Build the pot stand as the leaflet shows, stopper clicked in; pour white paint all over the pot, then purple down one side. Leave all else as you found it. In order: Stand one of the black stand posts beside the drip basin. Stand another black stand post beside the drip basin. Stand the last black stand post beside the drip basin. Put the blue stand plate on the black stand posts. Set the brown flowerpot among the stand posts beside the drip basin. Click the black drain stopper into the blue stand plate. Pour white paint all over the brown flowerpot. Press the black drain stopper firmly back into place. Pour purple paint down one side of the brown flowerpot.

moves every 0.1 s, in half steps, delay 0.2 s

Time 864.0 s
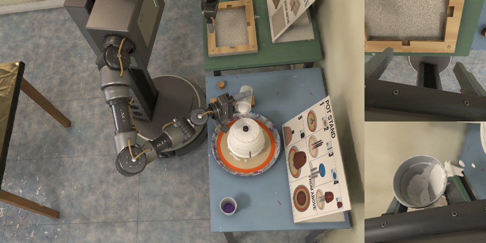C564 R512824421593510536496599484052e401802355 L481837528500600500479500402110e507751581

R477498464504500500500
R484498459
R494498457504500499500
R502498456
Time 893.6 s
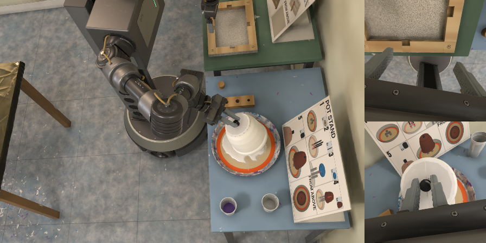C564 R500832399577555468461500408020e445756373 L481837528500600500479500402110e507751581

R494498491509498496500
R496498495509498496500
R498496494509496496500
R498496494509496496500
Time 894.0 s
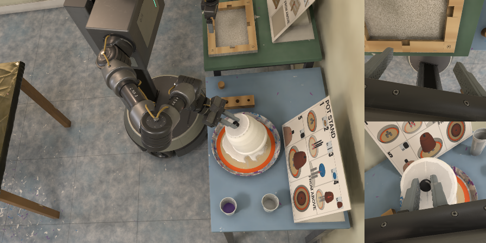C564 R500832398578556472462506408020e432763363 L481837528500600500479500402110e507751581

R499498492510498498500
R499498492510498498500
R500498494510498498500
R498498494510496498500
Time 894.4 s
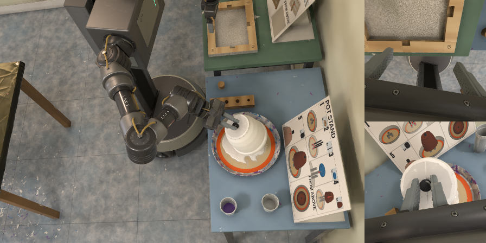C564 R500832396579557477464513408020e419770356 L481837528500600500479500402110e507751581

R498498494510496498500
R500498494508498499500
R500498494509498501500
R500498494511498500500
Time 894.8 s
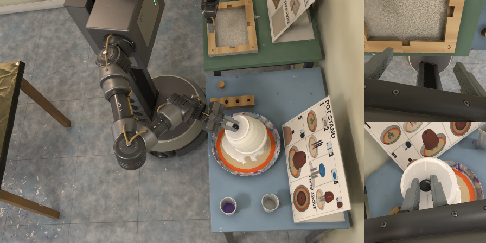C564 R499832395580558482466519408020e410773354 L481837528500600500479500402110e507751581

R499498492511498500500
R497498493510498498500
R497496493508498499500
R499496492510498498500
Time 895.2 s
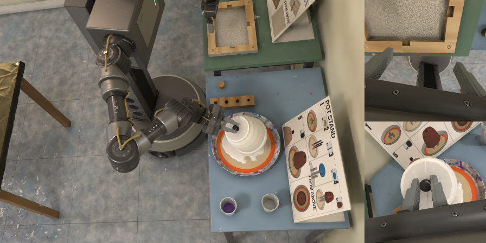C564 R500832393580559487467526409020e404775352 L481837529500600500479500402110e507751581

R501496493511496500500
R501498491511496500500
R499496492509498501500
R499498492510498503500
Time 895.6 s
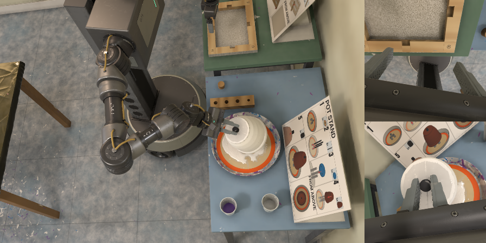C564 R500832392580560493468532411020e399776352 L481837528500600500479500402110e507751581

R501496493510498503500
R503498490510498503500
R501496491510498503500
R501498491510498503500
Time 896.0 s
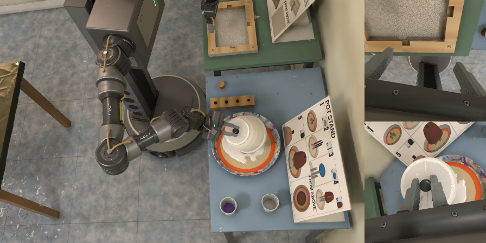C564 R500831390579561498469537412020e396776351 L481837528500600500479500402110e507751581

R501496493510498503500
R503498492510496504500
R505498491510496504500
R505498491509498505500
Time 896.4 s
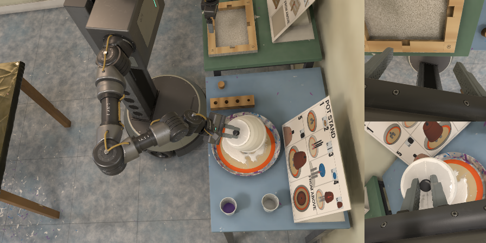C564 R500831388577563504470543415020e394776351 L481837528500600500479500402110e507751581

R503498492509498505500
R504498494509498507500
R506498493509498507500
R509498494507498508500
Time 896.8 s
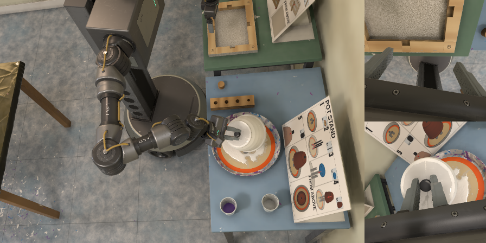C564 R501831386575566510470547417020e394776351 L481837528500600500479500402110e507751581

R507498495506496509500
R507498495506496509500
R507500495506498509500
R509500496506498509500
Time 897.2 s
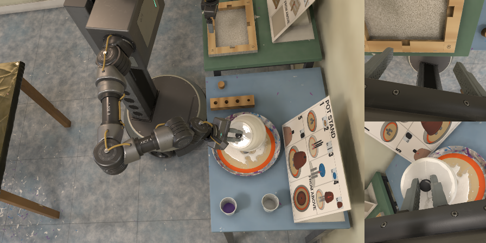C564 R502831385570570515468549419020e397775352 L481837528500600500479500402110e507751581

R509500496506498509500
R509498496506498509500
R507500497504496509500
R507500497504496509500
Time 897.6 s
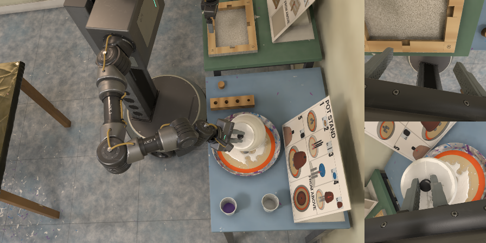C564 R504831384566573519467550420020e401773352 L481837528500600500479500402110e507751581

R507500497504498511500
R508498499504498511500
R508498499502498510500
R510498498502496510500
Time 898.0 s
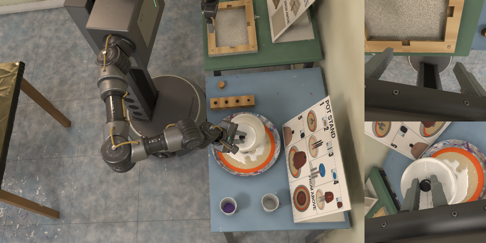C564 R506831384559577522465550421020e405772353 L481837528500600500479500402110e507751581

R508498499502496510500
R508500499502498510500
R508500499502498510500
R509500501502498510500
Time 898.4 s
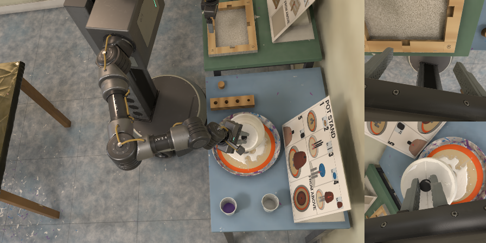C564 R508831383553581525463548421020e411770354 L481837528500600500479500402110e507751581

R509498501500496511500
R509500501500496511500
R509498501500498511500e534478514
R509500501498498512500e534478514
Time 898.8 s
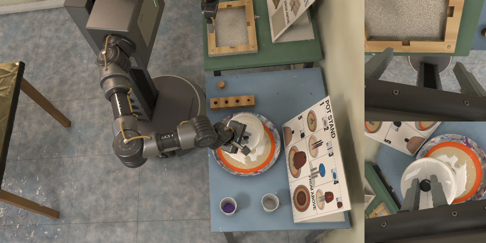C564 R510831383546585526461546420020e417768356 L481837528500600500479500402110e507751581

R509498501498498512500
R510500503498496512500
R510500503497498510500
R510498503497498510500
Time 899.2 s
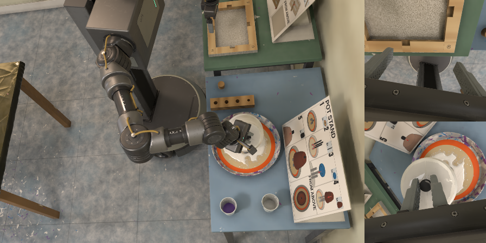C564 R511831383539588526459542419020e424764359 L481837529500600500479500402110e507751581

R508498503497498510500
R509498505497496510500
R508500503497496510500
R508500503497498510500
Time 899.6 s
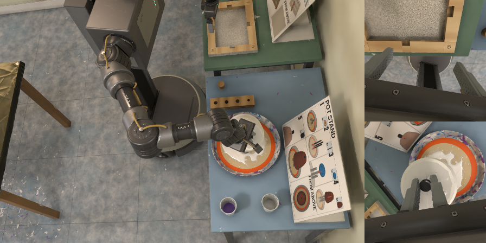C564 R513832384532591525458538418020e430762362 L481837528500600500479500402110e507751581

R508500503496498510500
R509498505496498510500
R509498505496496510500
R507498506495496509500
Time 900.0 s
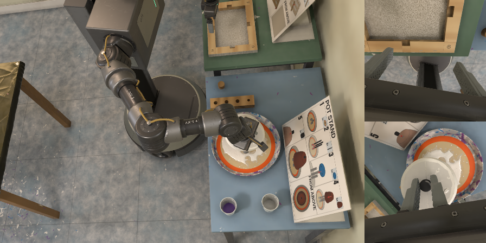C564 R515832384525594523457533416020e437760366 L481837528500600500479500402110e507751581

R507500506493498509500
R507498506493498509500
R507498506493498509500
R507500506495496509500
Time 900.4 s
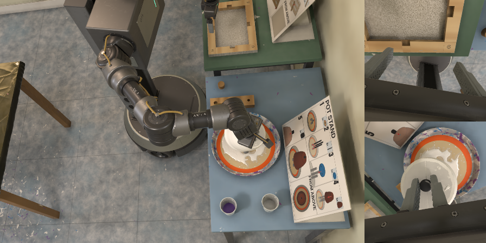C564 R517832385519596520457526414020e443757371 L481837528500600500479500402110e507751581

R507500508493496509500
R506500509492496507500
R506498509492498507500e524482527
R505500507492498507500e522480528
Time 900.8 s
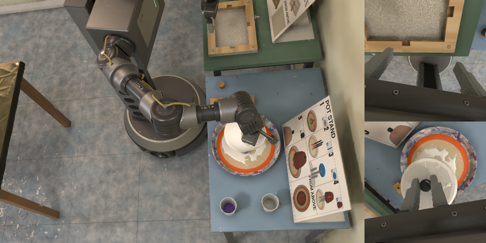C564 R518832387512598516458520412020e449755376 L481837528500600500479500402110e507751581

R506498509492498507500e523480530
R506498509492496507500e525488529
R505498507491496506500
R505500507490498506500
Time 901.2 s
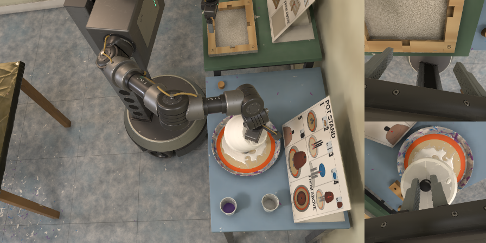C564 R519832388507599511458513410020e454752382 L481837528500600500479500402110e507751581

R503500507491498506500
R502498506495498504500
hold
hold
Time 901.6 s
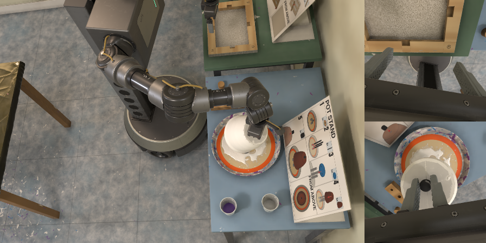C564 R520832389503600505460506409020e457751386 L481837528500600500479500402110e507751581

hold
hold
hold
hold
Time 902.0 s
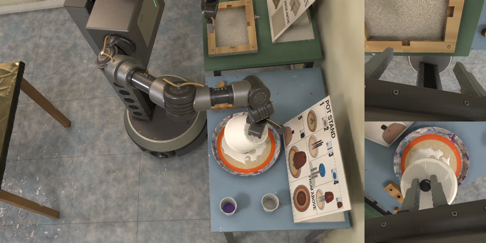C564 R520832389503600504460505409020e457751386 L481837528500600500479500402110e507751581

hold
hold
hold
hold
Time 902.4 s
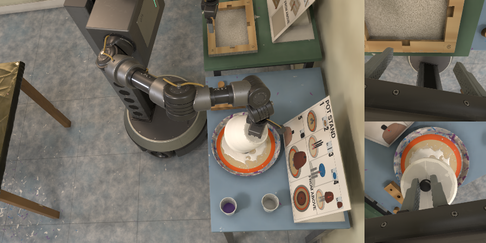C564 R520832389503600504460505408020e457751386 L481837529500600500479500402110e507751581

hold
hold
hold
hold
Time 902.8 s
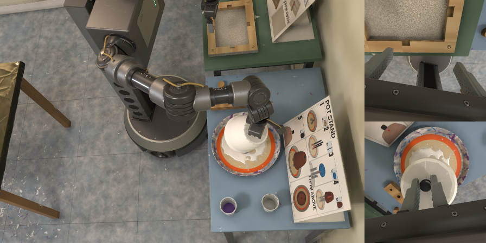C564 R520832389503600504460505408020e457751386 L481837529500600500479500402110e507751581

hold
hold
R500498504496500501500
R503498507491498506500
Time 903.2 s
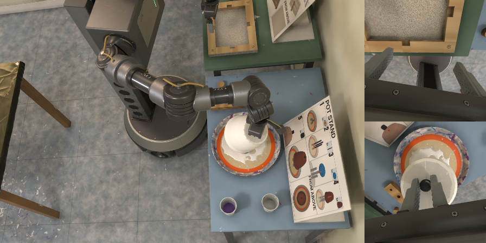C564 R520832389503600504460505409020e457751386 L481837528500600500479500402110e507751581

R504498511490496506500
R504500511489496504500
R502500510491498504500
R502498510491498504500
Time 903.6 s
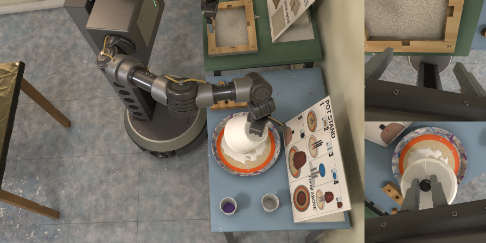C564 R521832391500600499461499408020e461750390 L481837529500600500479500402110e507751581

R501498508491498504500
R502498510488496503500e512488523
R502498510488496503500e510484524
R500498511488496503500e510484524
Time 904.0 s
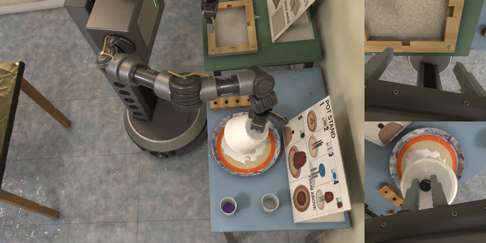C564 R522832392498600492463492407020e463749395 L481837528500600500479500402110e507751581

R499498509490498502500
R499498509490498502500
R499498509489498500500
R500498511489496500500
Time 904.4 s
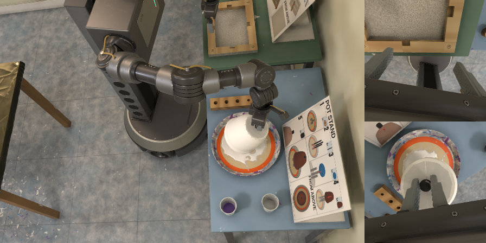C564 R522832394497599484465484408020e465747399 L481837529500600500479500402110e507751581

R500498511489496500500
R499498509489498500500
R497498510489498500500
R497500510489496500500
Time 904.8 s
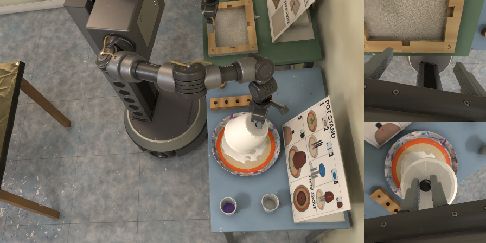C564 R522832396498597477467477408020e466746401 L481837529500600500479500402110e507751581

R497498510488496498500
R497498510488498498500
R497498510490498497500
R497498510490498497500
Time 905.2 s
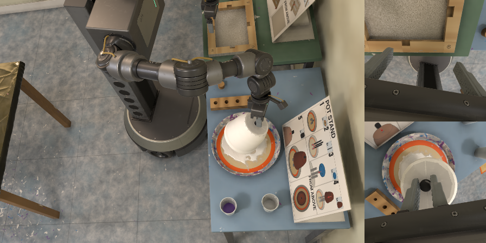C564 R522832398500595469469471410020e467745404 L481837528500600500479500402110e507751581

R497498510490496497500
R496498510490496497500
R495498509490498496500e501488513
R495498509490498496500e502486516
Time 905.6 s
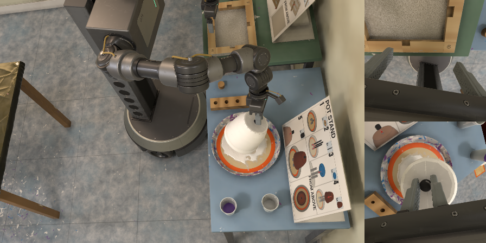C564 R521832400502593463470465411020e468744405 L481837528500600500479500402110e507751581

R496498510490496496500e500484517
R495498509491496495500e499484513
R495498509491498495500
R495498509491498495500
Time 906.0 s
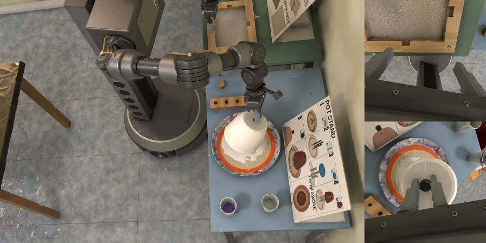C564 R520832402506590457471460413020e468741408 L481837529500600500479500402110e507751581

R495500509491498495500
R494498507491498495500
R494498507491498493500
R492498507491496493500
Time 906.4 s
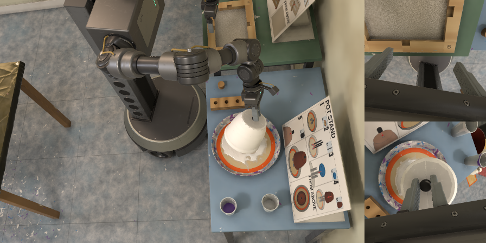C564 R519832403511587452470456415020e468740410 L481837529500600500479500402110e507751581

R492498507493496492500
R492498507493498492500
R492498507493498492500
R491498506493496492500
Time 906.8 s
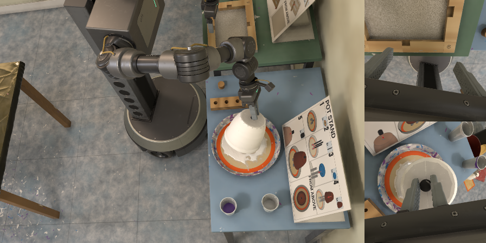C564 R518831405516583447470453417020e468740411 L481837529500600500479500402110e507751581

R491498506493496492500
R491498506493498492500
R491498506494498491500
R491498506494498491500
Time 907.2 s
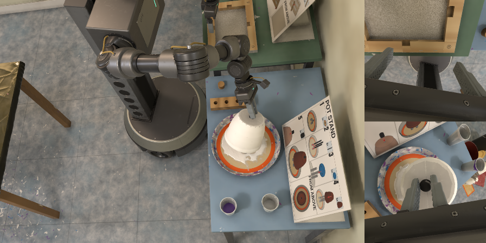C564 R516831406522579443469451419020e468739412 L481837528500600500479500402110e507751581

R491498504494498491500e500490511
R491498504494498491500e500488515
Re500490511
R497500503499498498500
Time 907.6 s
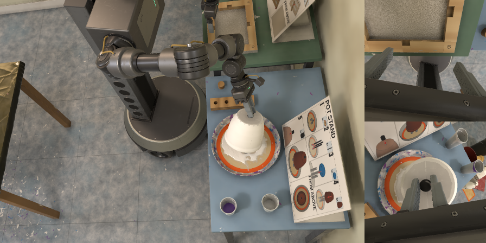C564 R515831407528576441467450420020e468738414 L481837528500600500479500402110e507751581

hold
hold
hold
hold
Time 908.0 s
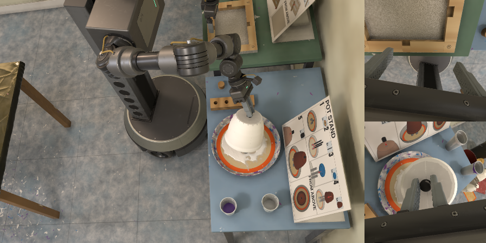C564 R514831407530575441466450420020e468737414 L481837529500600500479500402110e507751581

hold
hold
hold
hold
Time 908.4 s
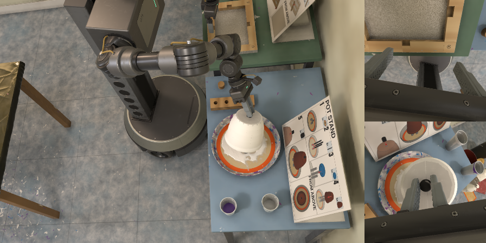C564 R514831407530575441467450420020e468737414 L481837529500600500479500402110e507751581

hold
hold
hold
hold
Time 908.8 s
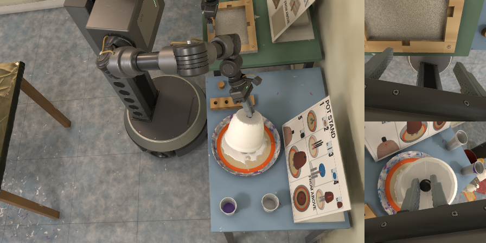C564 R514831407530575441467450420020e468737414 L481837528500600500479500402110e507751581

hold
hold
hold
hold
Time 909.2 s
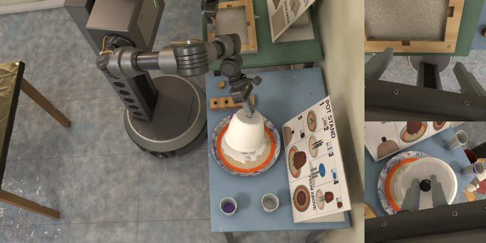C564 R514831407530575441467450420020e468737414 L481837528500600500479500402110e507751581

hold
hold
hold
hold
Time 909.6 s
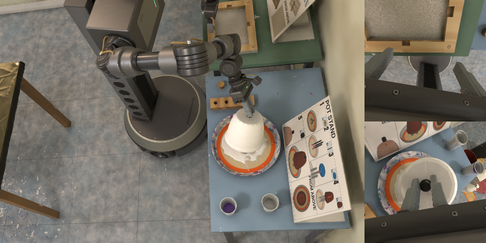C564 R514831407530575441467450420020e468737414 L481837529500600500479500402110e507751581

hold
R499498498
R497502493504500499500
R494508485511500496500
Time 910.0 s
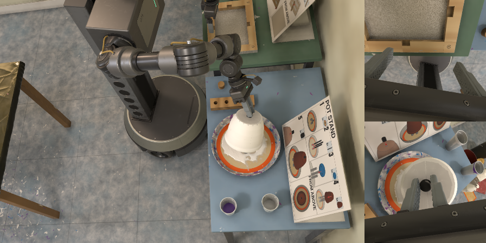C564 R514831407530575441467450420020e468737414 L481837529500600500479500402110e507751581

R488516477519500493500
R485520469523500488500
R485520467529500486500e446522397
R486518471532500487500e434536384
